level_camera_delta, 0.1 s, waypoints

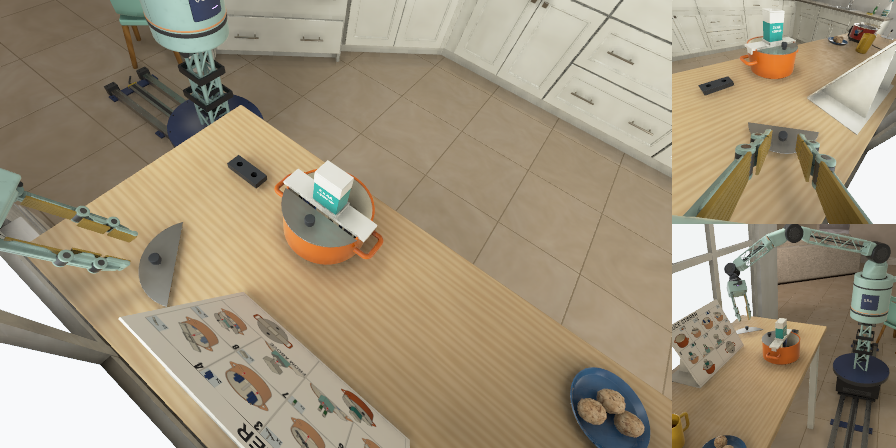R -350 597 264, 71 71 4, 7 -1 -100, 48. Base. Camera 1539, 10 86 50, 99 -12 0

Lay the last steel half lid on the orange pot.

R535530505501501500500 B500500500
